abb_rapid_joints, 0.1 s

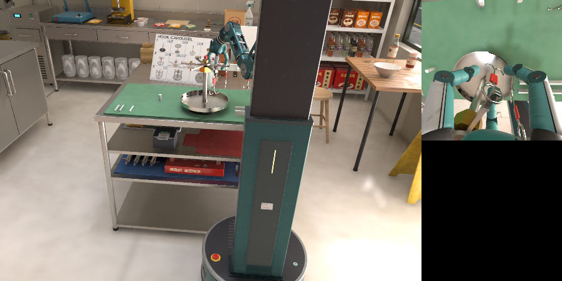R joints -25 29 98 20 -84 152, 532 257 1005, 13 6 -99, -53 -84 -12, 52, tips 0 -34 152, 30 17 152, -29 17 152. Torso joints 745. Base. Camera -1245 185 1558, 87 4 -49, 7 -100 4
MoveAbsJ [-25.4,28.9,97.6,20.2,-83.5,151.8], vmax, fine, tool0;
g_MoveTo 51.6;
Set_thumb [0.0,-34.3,152.4];
Set_index [29.5,17.0,152.3];
Set_middle [-29.4,17.0,152.4];
Set_torso [744.8];
Set_base [0.0,0.0,0.0];

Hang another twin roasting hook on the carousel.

MoveAbsJ [-24.9,29.6,100.4,20.5,-87.0,152.6], vmax, fine, tool0;
g_MoveTo 51.9;
Set_thumb [0.0,-33.7,152.4];
Set_index [29.7,17.0,152.3];
Set_middle [-29.1,17.0,152.4];
Set_base [0.2,0.0,0.0];
